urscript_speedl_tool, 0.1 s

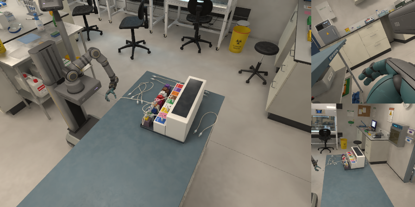R -397 1176 1183, 49 31 -81, -85 0 -52, 50, tips 13 8 104, 20 71 105, 5 71 105. Base. Camera 1977, -1 72 69, 100 1 0

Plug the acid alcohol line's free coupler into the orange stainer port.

speedl(in_tool([0.026, -0.062, 0.042, -0.03, -0.54, -0.08]), a=5)
rq_move(96)
set_thumb([0.000, 0.000, 0.000])
set_index([0.000, 0.000, 0.000])
set_middle([0.000, 0.000, 0.000])
set_base([0.000, 0.000, 0.00])
